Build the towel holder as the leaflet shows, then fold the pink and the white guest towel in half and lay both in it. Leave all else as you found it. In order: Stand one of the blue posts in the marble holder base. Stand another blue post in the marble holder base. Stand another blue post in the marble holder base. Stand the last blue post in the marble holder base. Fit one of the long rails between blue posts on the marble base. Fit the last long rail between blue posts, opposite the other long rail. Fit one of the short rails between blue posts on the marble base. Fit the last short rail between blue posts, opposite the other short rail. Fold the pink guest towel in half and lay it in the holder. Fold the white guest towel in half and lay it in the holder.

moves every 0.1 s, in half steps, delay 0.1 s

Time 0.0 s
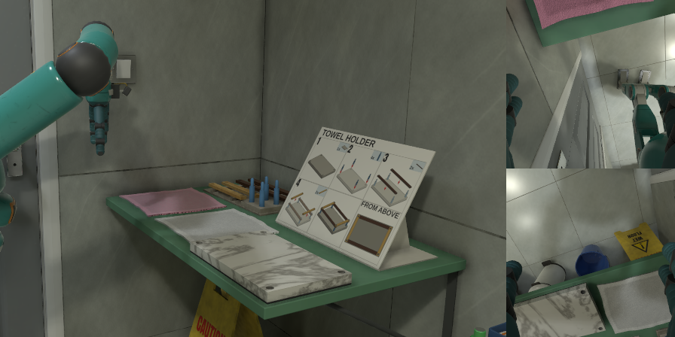C513 R416565594500600500475500597126t500425646i512574647m488574647e427520521 L394573693500600499525499403126t500575645i512426647m488426647e401527621

hold
R500494500e507508503 L500494500e507510503
R498478499501500498500e515514510 L498478499501500498500e516520508
R498462499e516508515 L498462499e518516514
R496448499501500498500e509494514 L498448499501500498500e511504517
R496442499501500498500e501484513 L496442499e504492517
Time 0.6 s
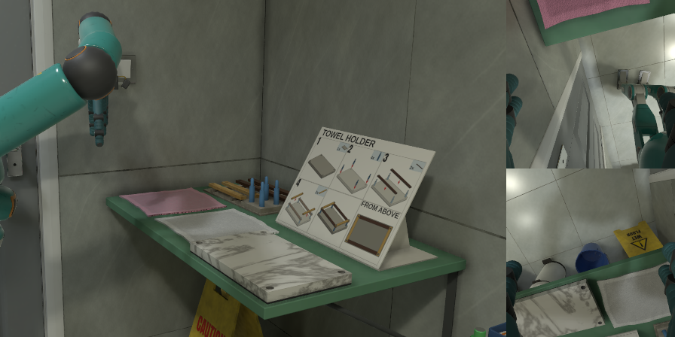C513 R415557594501600500474500597126t500425646i512574647m488574647e429521524 L393565693501600500525500403126t500575645i512426647m488426647e404529623

R498450499e496480511 L496450500e497486514
R498462499e493478506 L497460501501500498500e494484510
R498464499499500497500e490476505 L500464500e491482507
R497462501501500498500e486474503 L498464499e487480506
R500468500e487480501 L498470499e484486507
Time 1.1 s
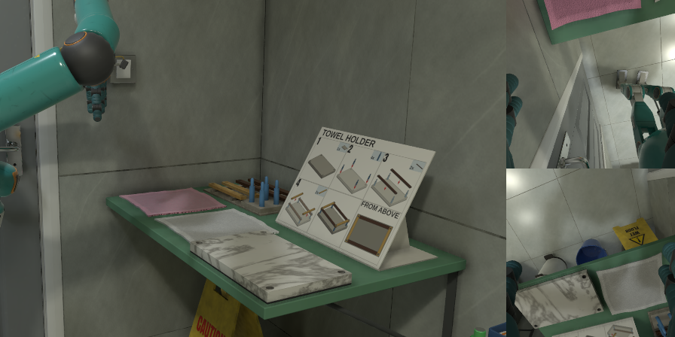C513 R414545594503600500475500597126t500425646i512574647m488574647e427514526 L392553693502600500525500403126t500575645i512426647m488426647e402525626

R502466501e480480503 L502466501e479488509
R504474501499500502500e475484503 L504474501499500502500e475492509
R508494501499500504500e481502503 L506494502499502504500e477500504
R510510502498500506500e495518507 L508510501498500506500
Re504518506
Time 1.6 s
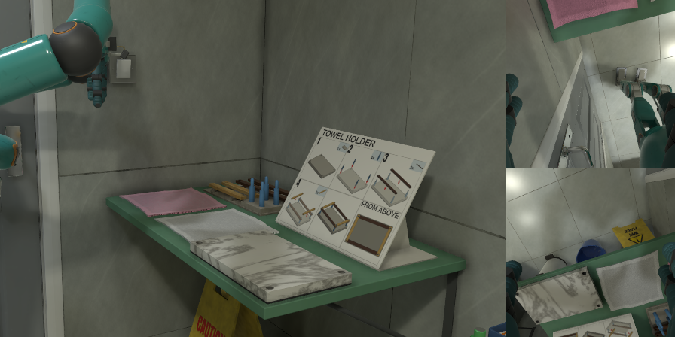C513 R415541594500600500474500597126t500425646i512574647m488574647e422513526 L393549693500600500525500403126t500575645i512426647m488426647e396523627

hold
hold
hold
R495494490501508503500t500506500i500494500m500494500e497486486 Lt500493500i500507500m500507500
R495492481499518508500t500512500i500488500m500488500e495474470 Lt500488500i500512500m500512500e498486495
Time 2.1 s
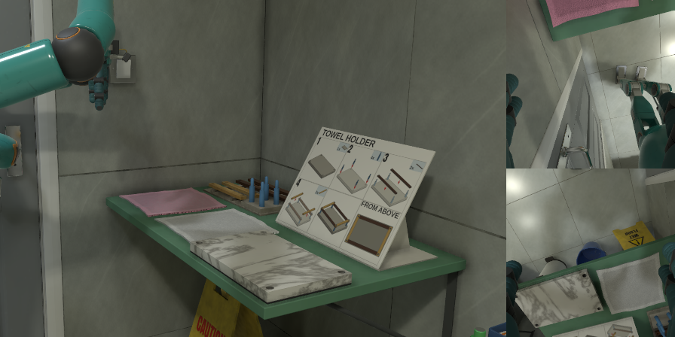C513 R415541594499600500476500597126t500427646i512572647m488572647e423513526 L393549693499600499525500403126t500573646i512428647m488428647e397524627

R495486468499532513500t500511500i500489500m500489500e491462458 Lt500489500i500511500m500511500
R496482462499544514500t500509499i500490499m500490499e484454447 L502498501501500498500t500491500i500511500m500511500e497486492
R507476460498554510500t500507500i500489500m500489500e476442441 L510490506510500495500t500493500i500511500m500511500e500500489
R524476460497560503500t500506500i500489500m500489500e474448447 L521484513522498494500t500494500i500511500m500511500
R545484466495564496500t500506500i500488500m500488500e482468463 L539476522535494488500t500494500i500511500m500511500
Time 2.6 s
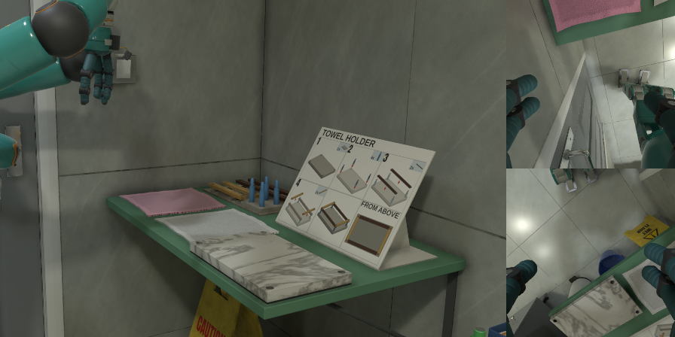C513 R417536584490599500519501598094t500442646i512554647m488554647e418501512 L396548695502600507526506404094t500558646i512447647m488447647e397523624

R563496475494562489500t500507500i500489500m500489500e488482480 L555464530546492482500t500494500i500511500m500511500
R582522478489558483500t500507500i500489500m500489500e497496492 L566458539556492477500t500493500i500511500m500511500
R592542474484552476500t500508500i500488500m500488500 L570450545560492474500t500492500i500511500m500511500
R602558459479544472500t500509500i500488500m500488500 L575450551561494470500t500491500i500512500m500512500
R603562446475534471500t500509500i500488500m500488500 L576450553559498470500t500491500i500512500m500512500
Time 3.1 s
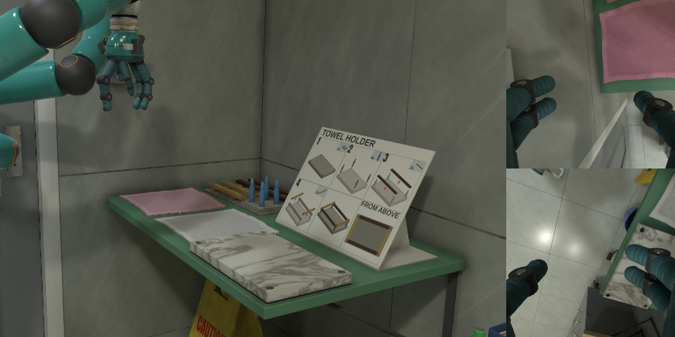C513 R440544575506599490566504575066t500453646i512536647m488536647e418500510 L414536707520581555539545419067t500547646i512463647m488463647e397532615

R599570434470524473500t500509500i500488500m500488500 L581448551560500468500t500491500i500512500m500512500
R591572428468514477500t500509500i500495500m500495500e512522498 L585448546560504468500t500491500i500507500m500507500
R582572418471504482500t500512500i500494500m500494500e511524483 L588450539560510468500t500489500i500506500m500506500
R573568406475498488500t500512500i500496500m500496500e511528468 L592454530559514470500t500488500i500505500m500505500
R563568394484492496500i500499500m500499500e506532440 L592460517557516471500i500501500m500501500
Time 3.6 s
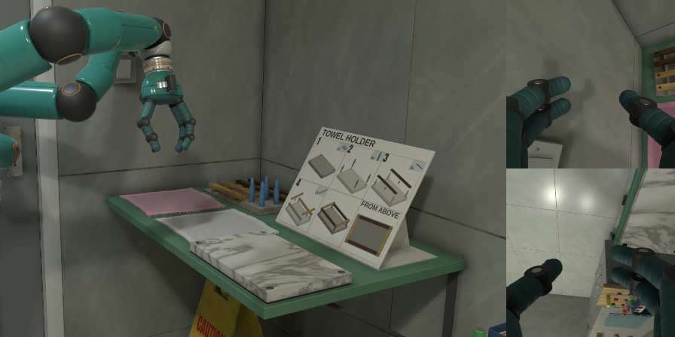C513 R464563553521591463575509566039t500468646i512525647m488525647e421507506 L438521720541533585552568449040t500532646i512475647m488475647e397548614

R552562389496488505500t500506498i500493498m500493498e499532420 L592464502556518473500t500494498i500506498m500506498
R536568387516488515500t500504500i500499500m500499500e490538395 L594472479556524473500t500496500i500501500m500501500
R521570398532492523500t500505499i500496499m500496499e481550385 L597482456556528473500t500494498i500504499m500504499
R509564428542498525500t500510497i500494498m500494498 L596492430553532476500t500490497i500506498m500506498
R501554464543504521500t500501500i500501500m500501500 L595504411549536479500t500499500i500499500m500499500
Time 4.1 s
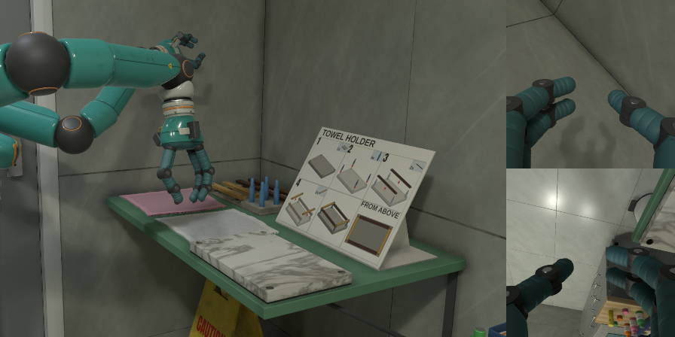C513 R472581527510598481568507573025t500478644i512520646m488520646e418519481 L464512711561478576562573472024t500522644i512480646m488480646e393569617

R501540487535506516500t500498501i500503501m500503501 L590516398545538483500
R500526500524506510500 L577524393541538488500
R501512503513504505500 L567526391539540494500
L557534393538540502500
R499498502 L549538392536540508500
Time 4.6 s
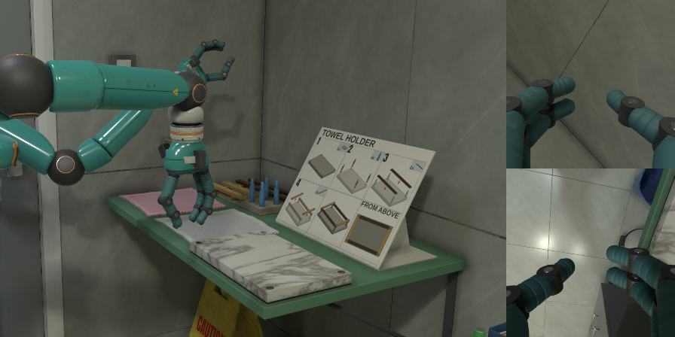C513 R472588526501600501571499570029t500476645i512523646m488523646e417524475 L484516681578449537561576478029t500524645i512478646m488478646e383590634

L543544390536540512500
L535548389535540516500
L528552391533540519500
L523556393534536524500
L518560393534534528500
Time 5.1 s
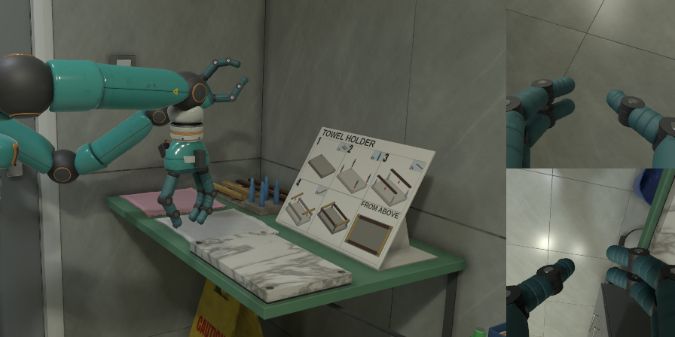C513 R472588526501600500571499570029t500476645i512523646m488523646e417524475 L493528650590456492542589484029t500524645i512477646m488477646e375591660

L509560396531534531500
L501564399529530535500
L493570403529526541500
L484574404529524548500e510394558
L470576417528518554500e511390543
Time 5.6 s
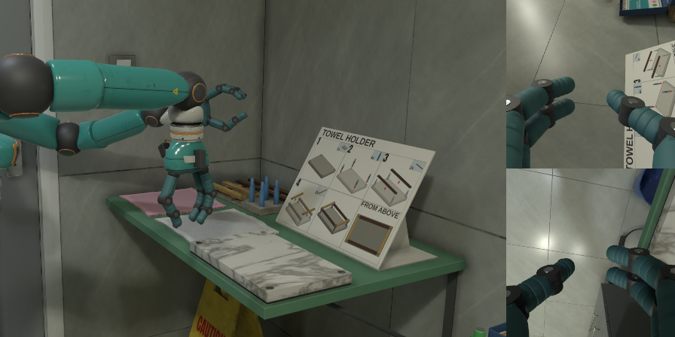C513 R472588526501600500571499570029t500476645i512523646m488523646e417524475 L492547620592494460507600501029t500524645i512477646m488477646e375571678

L457578429529512559500e514398525
L443576448530508561500
L431578467529504563500
L422568486529500563500
L415562499529498563500
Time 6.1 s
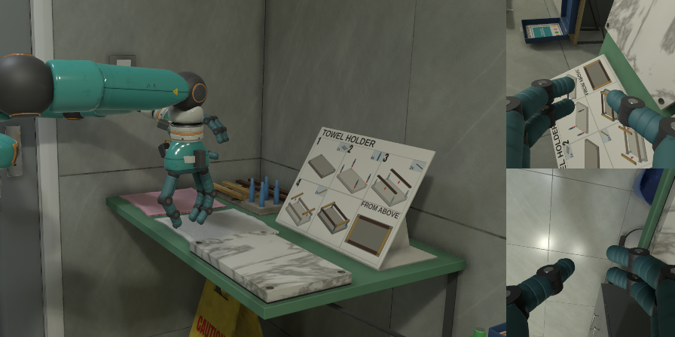C513 R472588526501600500571499570029t500476645i512523646m488523646e417524475 L476570608576553462455585527029t500524645i512477646m488477646e378550682

L406554508528496565500
L401550512526496564500
L398542518526496564500
L399534523527494562500
L401526523526494560500e514468482
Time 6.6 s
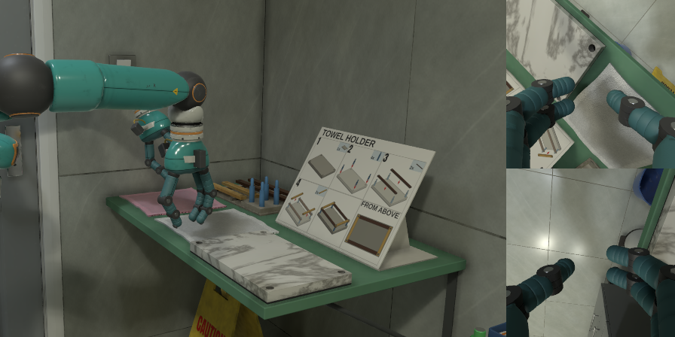C513 R472588526501600500571499570029t500476645i512523646m488523646e417524475 L449584613534593485416537540029t500524645i512477646m488477646e380539679

L410518522522494554500
L428510519517496543500
L452506513514498529500
L476502506507498516500
hold
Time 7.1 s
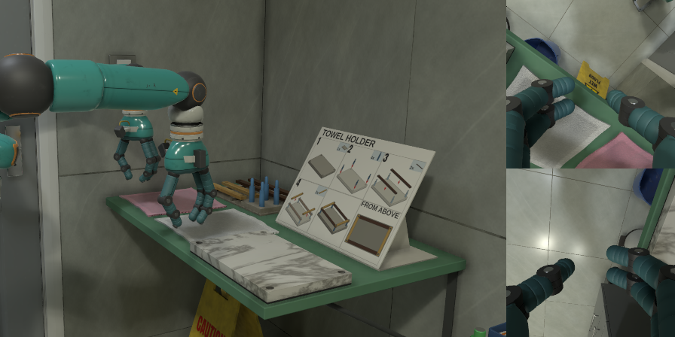C513 R472588526501600500571499570029t500476645i512523646m488523646e417524475 L431588619501600500408501540029t500524645i512477646m488477646e382535676

hold
hold
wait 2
B502499500
B508497499
B517494499
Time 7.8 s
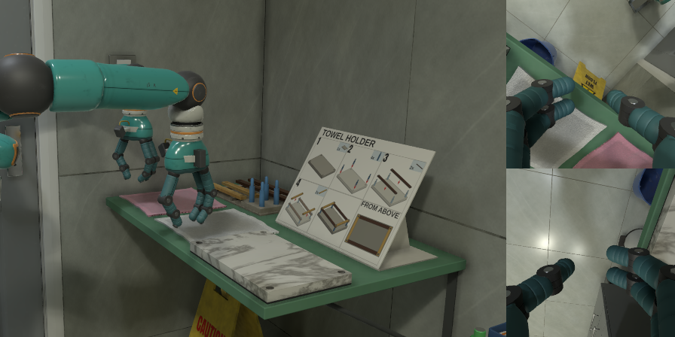C513 R473587526501600500571499570029t500476645i512523646m488523646e418524475 L432587618501600500408501540029t500524645i512477646m488477646e384535676

B527491498
B536488497
B544485497
B550483497
B556480496
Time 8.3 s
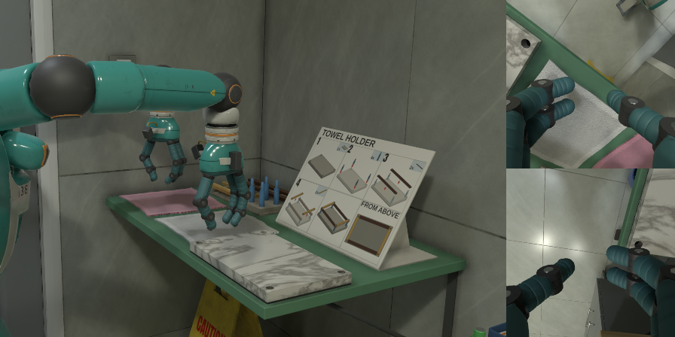C513 R494587523501600500572499570029t500476645i512523646m488523646e438524472 L454587616501600500409501541029t500524645i512477646m488477646e406535674

B560479495
B563478495
B564478495
B565477495
B563478496
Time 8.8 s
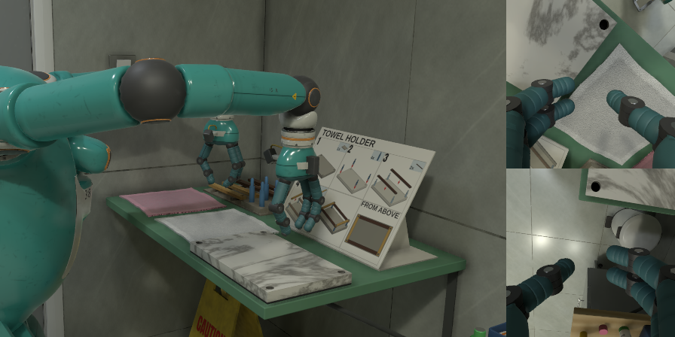C513 R529588517501600500573499568029t500476645i512523646m488523646e472524467 L491588610501600500410501543029t500524645i512477646m488477646e444535670

B562479496
B558480496
B553481496
B547483496
B540486497
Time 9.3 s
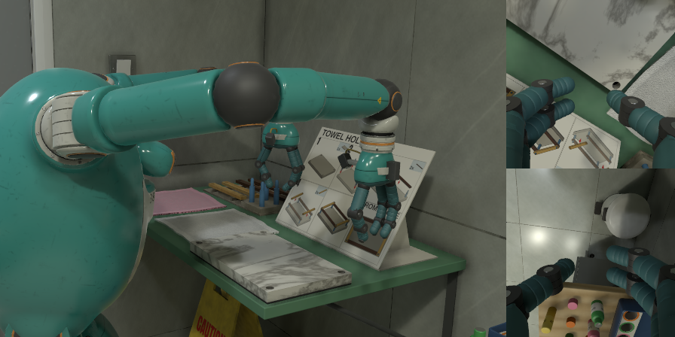C513 R561588511501600500574499567029t500476645i512523646m488523646e503524462 L524588605501600500410501544029t500524645i512477646m488477646e477535665

B532489497
B523493498
B514496499
hold
hold
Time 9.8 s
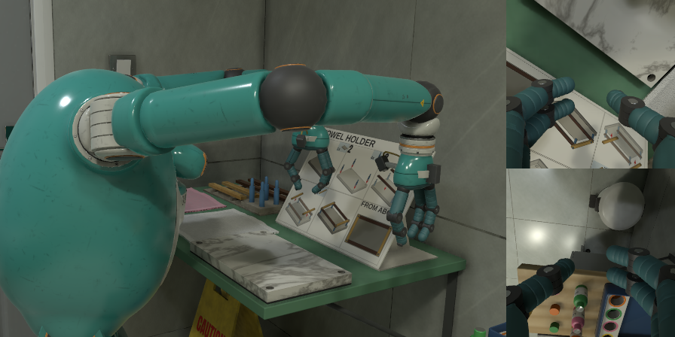C513 R572588509500600500575499567029t500476645i512523646m488523646e514524461 L536588603501600500410501545029t500524645i512477646m488477646e490535663

R495498503 L494498504 B500500500
R493500521 L491502527
R492504544 L486508554
R485504563 L477510581
R480500567 L471508594
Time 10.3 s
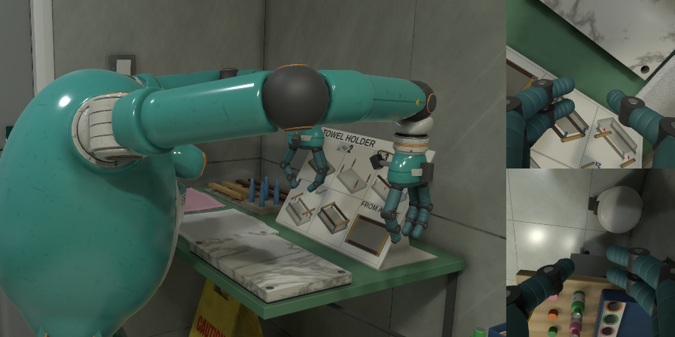C513 R570588517501600500575499567029t500476645i512523646m488523646e516524464 L533589614501600500410501545029t500524645i512477646m488477646e483536672

R481500557 L467510599
R488502542499500502500 L469512599
R495502521 L471512600501500503500
L469510599e429490548
L469510599e427486543
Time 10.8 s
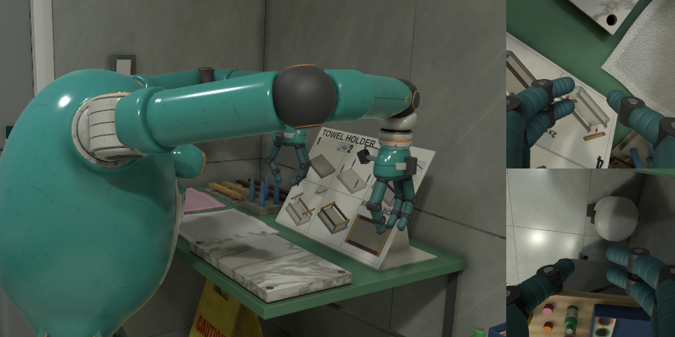C513 R567588527500600500575500567029t500476645i512523646m488523646e519524469 L524592641500600500410500545029t500524645i512477646m488477646e465536687

L469510599
R500500500 L469510599
L469510599500500500500
L470510602
L471510600
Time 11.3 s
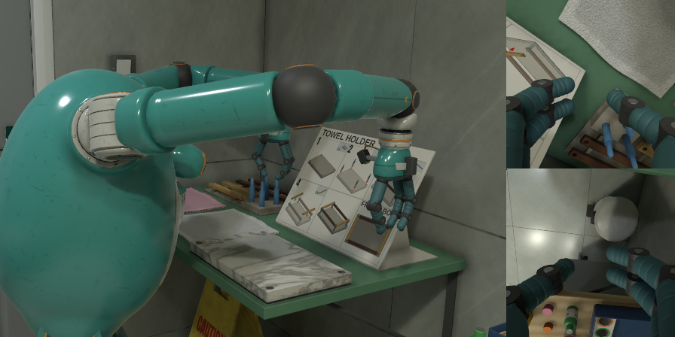C513 R567588527500600500575500567029t500476645i512523646m488523646e519524469 L516595668500600500411500545029t500524645i512477646m488477646e446533696

L469510597
L471510594
L476508578
L483506558
L490502528
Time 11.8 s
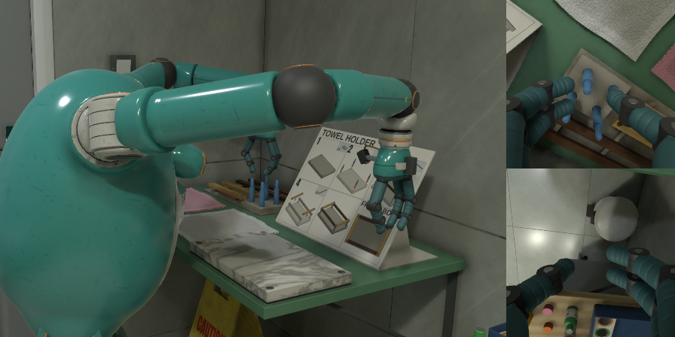C513 R567588527500600500575500567029t500476645i512523646m488523646e519524469 L509597691500600500411500545029t500524645i512477646m488477646e435531698

L497502508
L500500500
hold
L503504499t500496500i500503500m500503500
L510526495i500504500m500504500
L515552492t500496500i500504500m500504500e522516499
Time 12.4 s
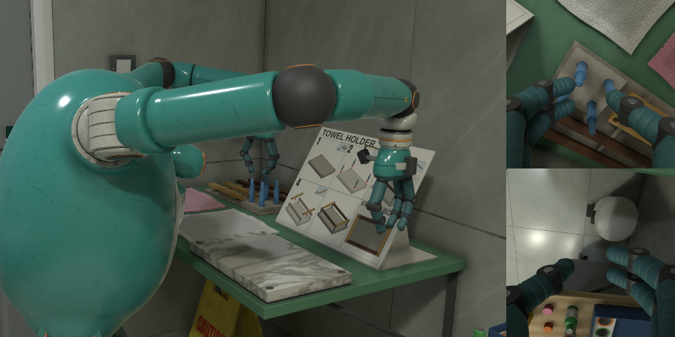C513 R567588527500600500575500567029t500476645i512523646m488523646e519524469 L510599691500600500410500545024t500521645i512479646m488479646e435532698

L513566494t500496498i500503499m500503499
L505564497t500498500i500502500m500502500
L498554499t500497500i500502500m500502500
L497540501t500491497i500507498m500507498
L500522500t500499501i500502501m500502501
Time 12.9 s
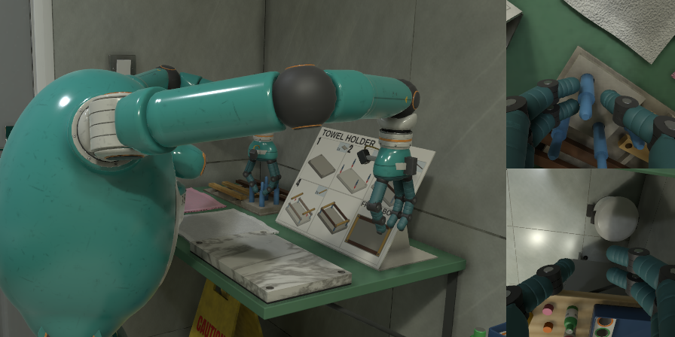C513 R567588527500600500575500567029t500476645i512523646m488523646e519524469 L511614690500600500411500545014t500515644i512484646m488484646e438538698

Lt500497499i500503499m500503499
Lt500496499i500504499m500504499
Lt500492497i500506498m500506498
Lt500487494i500510496m500510496
Lt500484492i500513495m500513495
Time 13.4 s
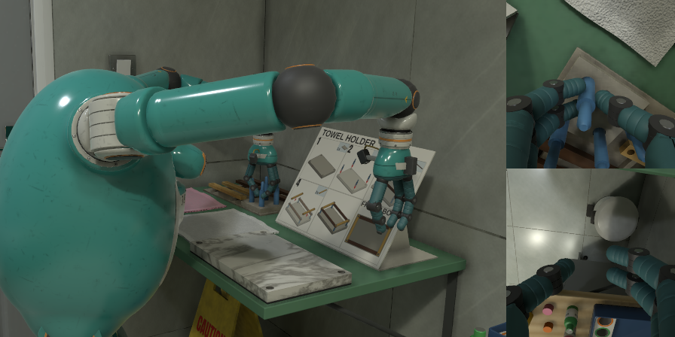C513 R567588527500600500575500567029t500476645i512523646m488523646e519524469 L511615690500600500411500545005t500511643i512488645m488488645e439538698

Lm500513495
Lt500485493m500514495
Lm500513495
hold
R501500496 L500496500t500487494i500510496
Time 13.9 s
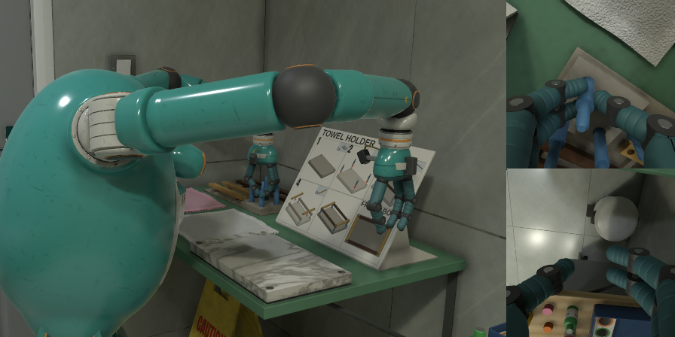C513 R567588527500600500575500567029t500476645i512523646m488523646e519524469 L511615690500600500411500545003t500510643i512490645m488488645e439538698

R506498477 L499472496m500512495
R510496453e486492474 L499448489t500488494
R514496433 L500446468t500488495i500509497
R517496425 L501460446m500511496
R515496436 L503478423
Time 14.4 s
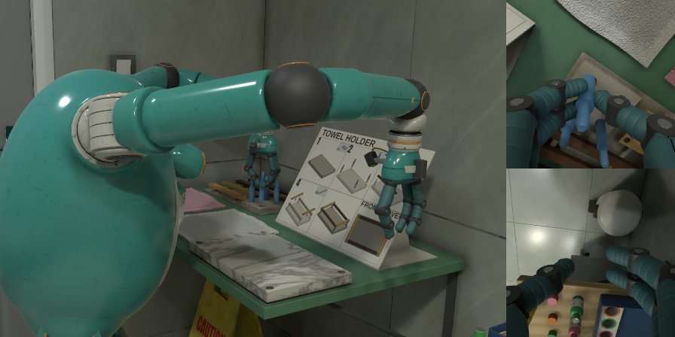C513 R570587514500600500575500567029t500476645i512523646m488523646e515524462 L511605684500600500410500545004t500510643i512489645m488488645e438535698

R510498453 L504494406t500489495i500508497
R504498474 L503502398t500490495m500510496e537506491
L503502391t500491496i500507497e542506489
L503500391m500509496
L503502389t500492496i500506497
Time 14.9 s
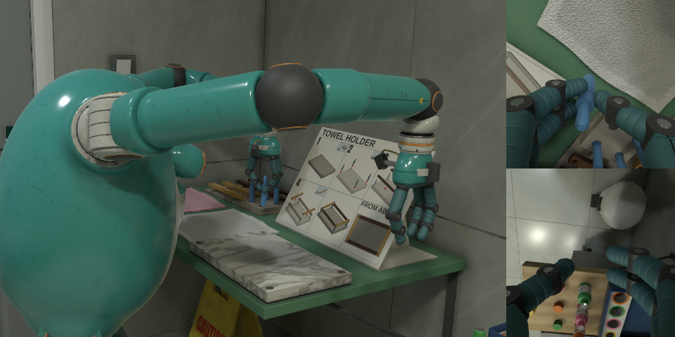C513 R571587507500600500574500567029t500476645i512523646m488523646e513524459 L512604656501600500411500545004t500510644i512489645m488488645e448536695

L503502389499500502500
L503500389i500506498m500508497
L503500391
R500500500 L503502391t500491496m500509497e575514458
L503502391i500507497e576512450
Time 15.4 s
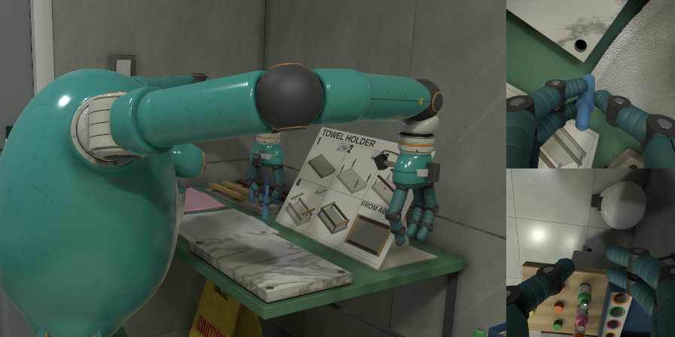C513 R571587507500600500575500567029t500476645i512523646m488523646e513524459 L512604627500600500410500545004t500510644i512489645m488488645e467542686

L503500389e577514441
L503498389e575514434
L503502391e573514427
L503502391
L503500391
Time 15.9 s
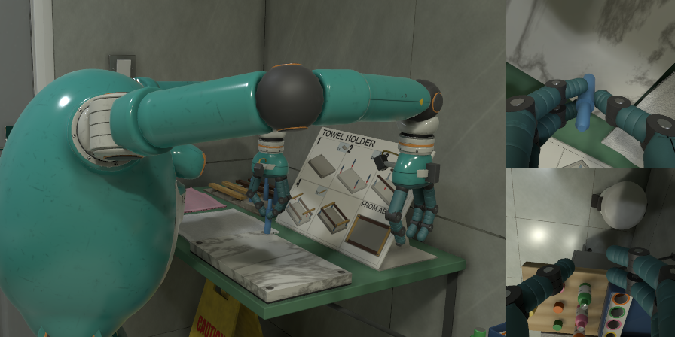C513 R571587507500600500575500567029t500476645i512523646m488523646e513524459 L513605597500600500410500545004t500510644i512489645m488488646e487545668

L503500391
L503502391i500506498
L503502391
L503500389
L503500391
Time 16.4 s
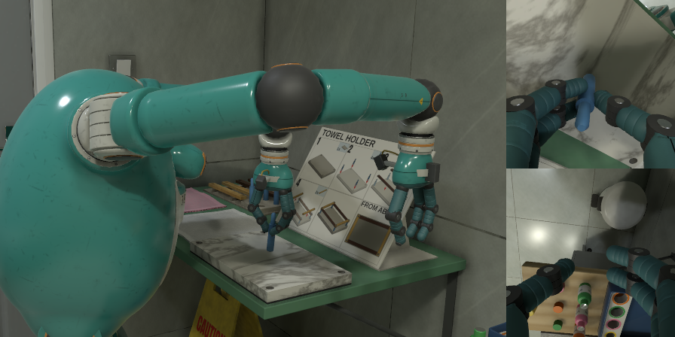C513 R571587507500600500575500567029t500476645i512523646m488523646e513524459 L513605567500600500410500545004t500510644i512489645m488488646e500548641

L502500393
L502500393t500492497e514492395
L503500398
L503500415
L502502437
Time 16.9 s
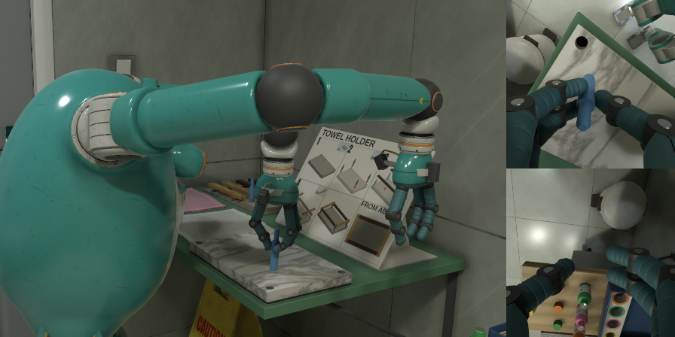C513 R571587507500600500575500567029t500476645i512523646m488523646e513524460 L514605540499600500410499545004t500511644i512489645m488488646e503547614

L501500466
Lt500493497i500504498m500507497
hold
hold
L491512495499500497500
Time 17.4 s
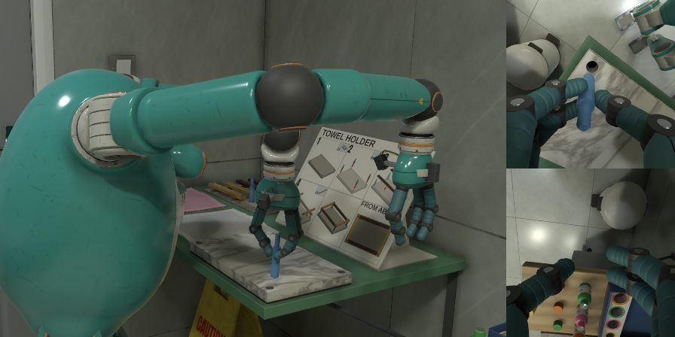C513 R571587507500600500575500567029t500476645i512523646m488523646e513524459 L514605535500600500410500545004t500511644i512489645m488488646e503547610

L483522488
L484524490
L495522496
L500524500
L499522502
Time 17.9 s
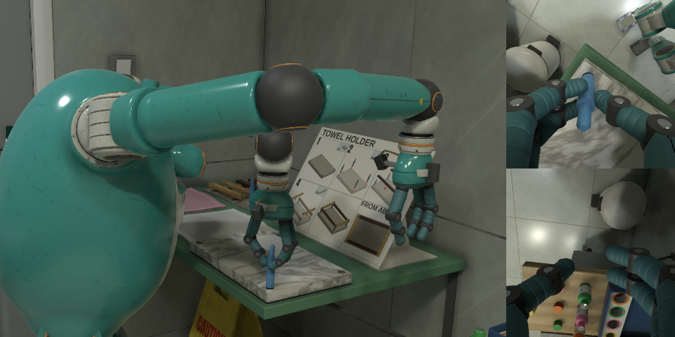C513 R571587507500600500575500567029t500476645i512523646m488523646e513524459 L511611534501600499410501545004t500511644i512489645m488488646e503550609

L499514502
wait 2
L500500500
L500502500
L500512500
L500522500t500494498i500503499m500506498
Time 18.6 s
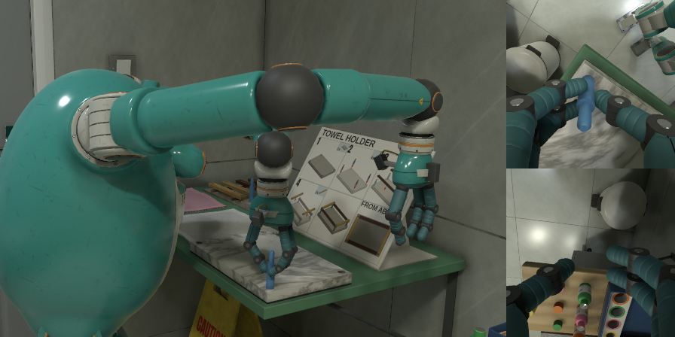C513 R571587507500600500575500567029t500476645i512523646m488523646e513524459 L511613534501600499410501545004t500511644i512489645m488488646e503552609

L500516500t500498499i500501499m500502499
Lt500501500i500499500m500499500
Lt500502500i500498500m500498500
Lt500503500i500496500m500497500
Lt500504500i500496500m500496500
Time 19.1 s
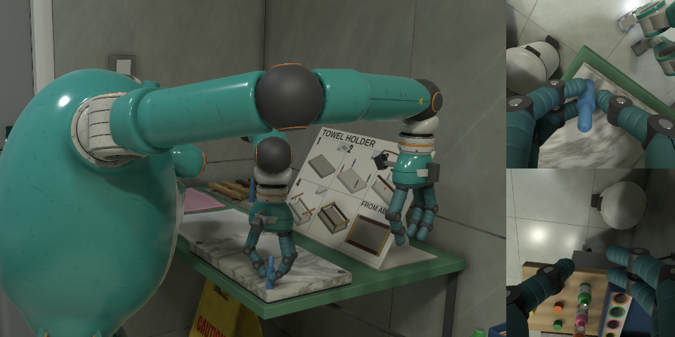C513 R571587507500600500575500567029t500476645i512523646m488523646e513524459 L511616534501600499411501545008t500513644i512487645m488487646e502553609

Lt500509501i500490501m500490501
Lt500509501i500492501m500492501
Li500494501
hold
Lt500502500
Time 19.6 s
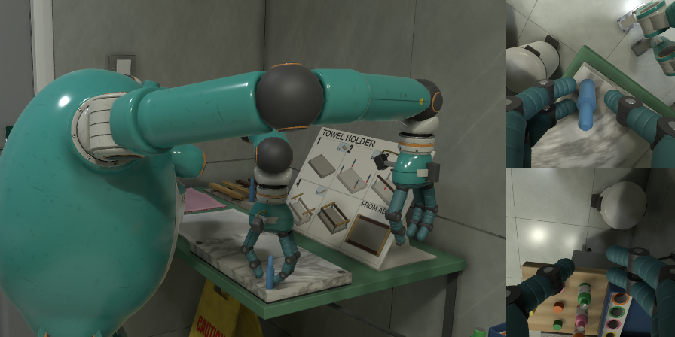C513 R571587507500600500575500567029t500476645i512523646m488523646e513524459 L511616534501600499410501545027t500523645i512478646m488478647e502553609

hold
R499500504 L500492500
R496500524 L500458500502500501500
R490500547 L501424504
R487500565 L500418525500498500500
R486500573 L497432547500494500500e506458546
